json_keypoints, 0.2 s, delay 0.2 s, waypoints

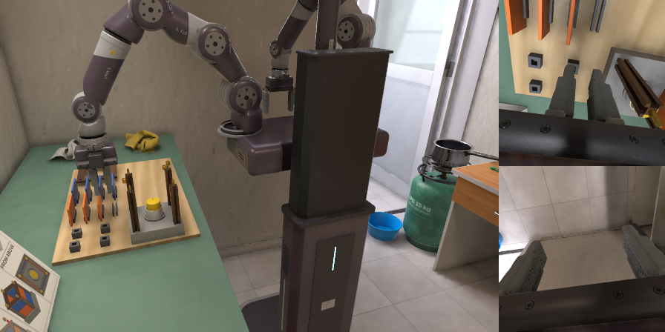R 344 -62 213, 0 0 -100, 0 100 0, 94. L 47 581 125, -1 -1 -100, 0 -100 1, 20. Base. Camera -858 496 563, 86 -31 -41, -34 -94 1
{"right": {"points": [343.7, -62.0, 333.4, 343.6, -119.1, 213.4, 343.6, -5.1, 213.3]}, "left": {"points": [47.4, 582.0, 244.7, 46.7, 561.1, 124.9, 46.6, 600.8, 124.6]}, "base": [0.0, 0.0, 0.000]}

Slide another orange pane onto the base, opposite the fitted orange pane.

{"right": {"points": [344.1, -62.0, 333.2, 344.0, -119.1, 213.2, 344.0, -5.1, 213.2]}, "left": {"points": [118.2, 603.1, 219.8, 118.2, 582.9, 99.8, 118.6, 622.6, 99.7]}, "base": [-0.1, 0.2, -0.001]}
